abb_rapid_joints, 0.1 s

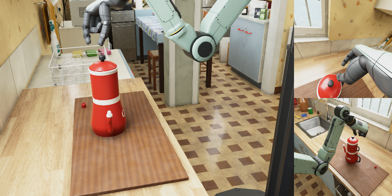R joints -27 33 114 -17 -108 47, 649 261 329, 14 33 -93, 92 -39 -1, 19, tips 20 29 149, 20 82 150, 8 52 89, -13 48 80. Torso joints 788. Camera 299 1202 538, 17 -90 -40, -98 -17 -4
MoveAbsJ [-27.3,32.8,114.3,-16.9,-107.6,46.6], vmax, fine, tool0;
g_MoveTo 19.0;
Set_thumb [19.8,29.1,149.0];
Set_index [20.4,82.3,150.0];
Set_middle [8.2,52.0,89.5];
Set_ring [-13.4,48.4,79.7];
Set_torso [788.3];

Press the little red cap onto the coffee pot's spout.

MoveAbsJ [-24.5,32.9,111.5,-14.3,-104.5,36.9], vmax, fine, tool0;
g_MoveTo 19.4;
Set_thumb [20.0,28.5,148.9];
Set_index [20.3,82.1,150.0];
Set_middle [8.1,52.2,89.2];
Set_ring [-13.4,48.1,79.5];
